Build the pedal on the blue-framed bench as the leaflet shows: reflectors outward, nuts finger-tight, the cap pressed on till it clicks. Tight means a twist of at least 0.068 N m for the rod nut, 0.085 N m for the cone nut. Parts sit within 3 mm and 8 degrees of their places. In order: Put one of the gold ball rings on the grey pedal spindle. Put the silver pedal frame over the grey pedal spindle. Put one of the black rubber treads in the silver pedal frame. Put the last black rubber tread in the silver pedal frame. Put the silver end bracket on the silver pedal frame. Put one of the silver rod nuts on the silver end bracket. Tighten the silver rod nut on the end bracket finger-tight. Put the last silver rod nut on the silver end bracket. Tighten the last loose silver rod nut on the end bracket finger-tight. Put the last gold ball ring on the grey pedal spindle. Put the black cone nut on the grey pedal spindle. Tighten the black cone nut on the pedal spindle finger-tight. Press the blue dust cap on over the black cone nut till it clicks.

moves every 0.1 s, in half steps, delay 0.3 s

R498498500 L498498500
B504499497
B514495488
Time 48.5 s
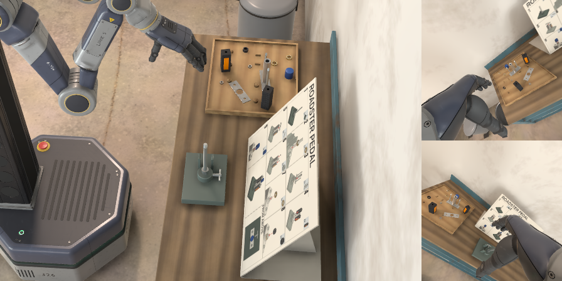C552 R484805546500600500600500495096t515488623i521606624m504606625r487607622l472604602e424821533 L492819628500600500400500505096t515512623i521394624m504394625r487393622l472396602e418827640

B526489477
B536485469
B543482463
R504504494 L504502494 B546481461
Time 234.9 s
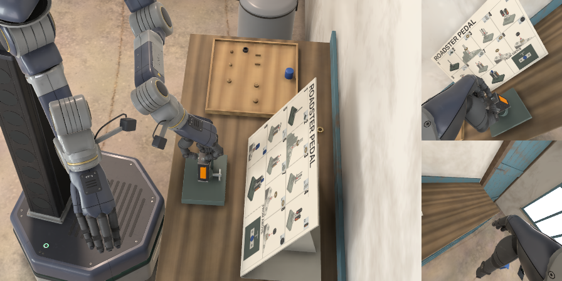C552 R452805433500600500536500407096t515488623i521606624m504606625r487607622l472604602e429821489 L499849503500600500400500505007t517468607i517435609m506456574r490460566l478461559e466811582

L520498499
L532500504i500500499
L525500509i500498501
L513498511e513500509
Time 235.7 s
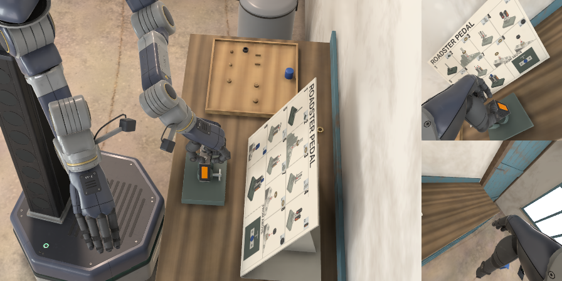C552 R452805433500600500536500407096t515488623i521606624m504606625r487607622l472604602e429821489 L504850502500600500400500505006t519469607i518438608m506456574r490460566l478461559e468810582

L507502526t494498499
L509502526t493497498
L505502518t493496497
L494500508
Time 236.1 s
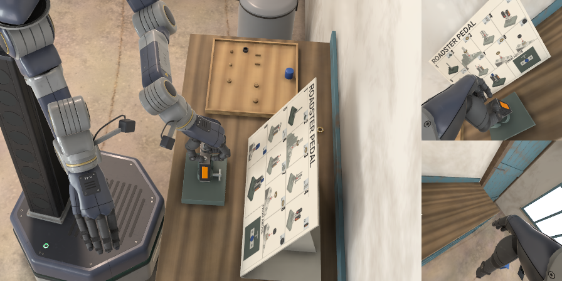C552 R452805432500600500536500407096t515488623i521606624m504606625r487607622l472604602e429821489 L503849504500600499400500506008t522470608i518438608m506456574r490460566l478461559e468812585

L476498503t500499499
L464498500
L468498496t502501501
L478502497
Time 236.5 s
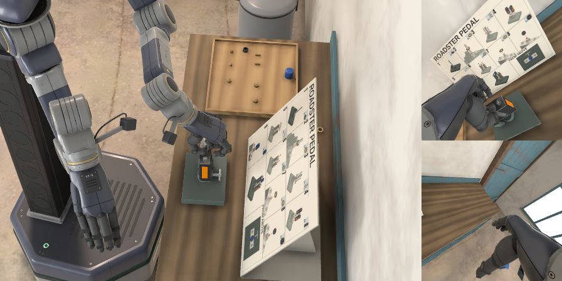C552 R453805433500600500536500407096t515488623i521606624m504606625r487607622l472604602e429821489 L504850507500600500400500505004t516467605i518438608m506456574r490460566l478461559e468813586

L492502494m500501500
L495502490
L495502486i500501499
L493500482i500502499
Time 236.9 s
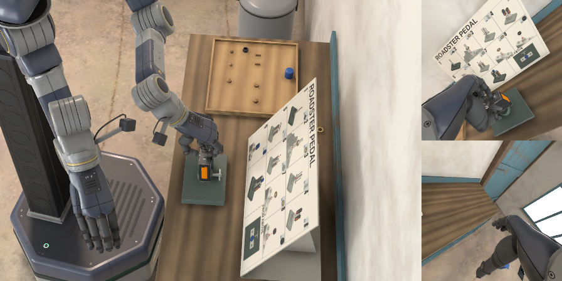C552 R452805433500600500536500407096t515488623i521606624m504606625r487607622l472604602e429821489 L499849506500600500400500505006t517467606i518437608m506456574r490460566l478461559e466813585

L489498479
L489498477
L495500484i501505498
L506498494i501506497
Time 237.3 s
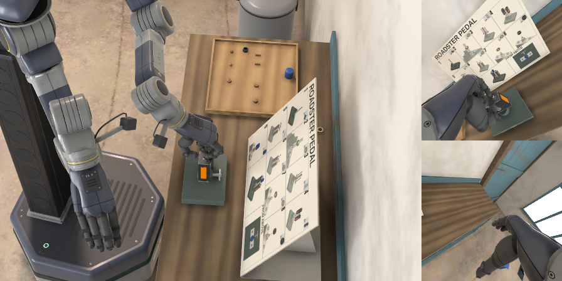C552 R453805433500600500536500407096t515488623i521606624m504606625r487607622l472604602e429821489 L499850505500600501400500504006t517468606i517436609m506457574r490460566l478461559e466812583

L520498501i500503499
L532500508i500500501
L527498511i500499501
L513498511
